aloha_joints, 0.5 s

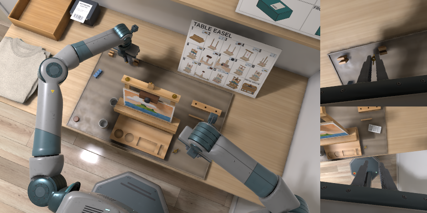R joints 130 41 -89 117 -51 100 91, 424 -180 366, 0 0 -100, -20 -98 0, 34. L joints 103 29 -122 64 113 -73 27, 756 294 54, -1 0 -100, -2 -100 0, 12. Torso joints 615. Camera 235 -135 1455, 25 12 -96, 43 -90 0
[1.803, 0.508, -2.129, 1.121, 1.966, -1.274, 0.475, 0.10, 2.264, 0.723, -1.554, 2.045, -0.886, 1.739, 1.584, 0.27, 0.615]

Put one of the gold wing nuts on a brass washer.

[2.041, 0.489, -2.135, 1.244, 2.127, -1.482, 0.848, 0.00, 2.265, 0.723, -1.554, 2.042, -0.885, 1.741, 1.584, 0.27, 0.614]
